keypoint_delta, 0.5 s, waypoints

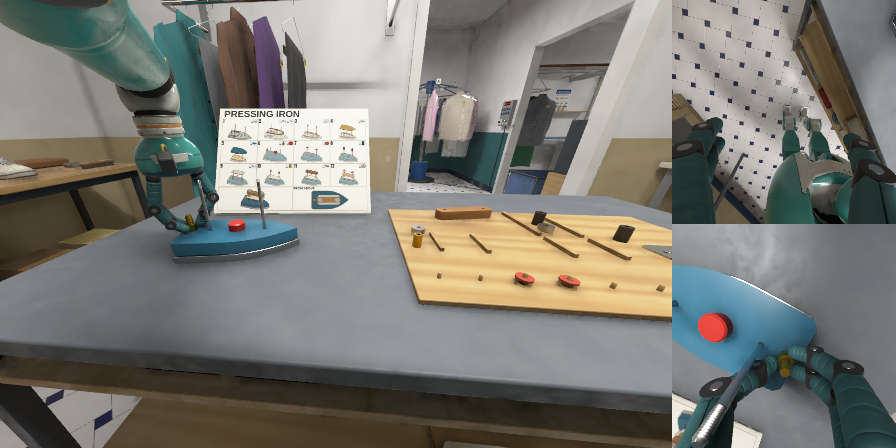R -267 157 382, 3 100 3, -82 4 -57, 9, tips 0 -14 145, 12 12 146, -12 12 146. L -277 -95 -71, 0 100 0, 62 0 78, 126, tips 0 75 145, 12 -74 147, -12 -74 147. Base. Head -52 23. Camera 212, 0 39 92, 100 0 0

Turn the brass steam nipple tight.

R498499500483499522518499482t500497500i500504500m500504500 L500500500 B500500500 E501500
